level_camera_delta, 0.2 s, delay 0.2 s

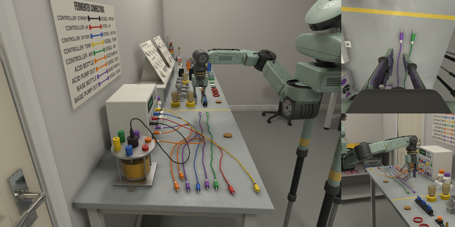R 144 417 1224, 0 99 14, 100 1 -2, 24. Base. Camera 528, -1 37 93, 100 4 0

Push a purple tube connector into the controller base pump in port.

R510553529501510500500
